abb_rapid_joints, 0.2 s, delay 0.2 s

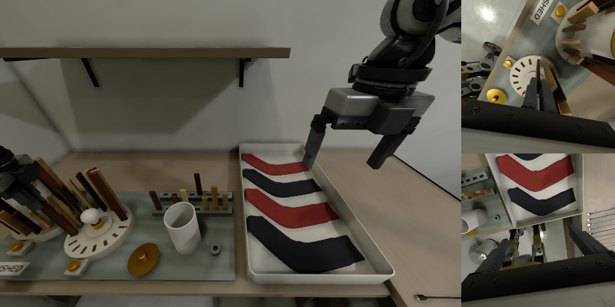R joints 129 51 -102 115 -60 97 -117, 353 -197 375, 0 0 -100, 0 -100 0, 110. L joints 83 87 -82 92 -90 91 -63, 372 516 206, 0 0 -100, 92 39 0, 7. Torso joints 438. Base. Camera 128 2 548, 82 2 -58, 2 -100 0
T_ROB_R: MoveAbsJ [129.4,51.3,-101.7,114.9,-59.9,97.5,-117.0], vmax, fine, tool0;
T_ROB_R: g_MoveTo 110.0;
T_ROB_L: MoveAbsJ [82.8,87.4,-81.9,91.7,-90.2,91.0,-62.6], vmax, fine, tool0;
T_ROB_L: g_MoveTo 6.8;
Set_torso [438.4];
Set_base [0.0,0.0,0.0];

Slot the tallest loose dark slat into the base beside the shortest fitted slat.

T_ROB_L: MoveAbsJ [82.2,87.6,-82.2,91.2,-90.2,90.1,-63.3], vmax, fine, tool0;
T_ROB_L: g_MoveTo 0.0;
Set_base [-0.1,0.1,0.0];
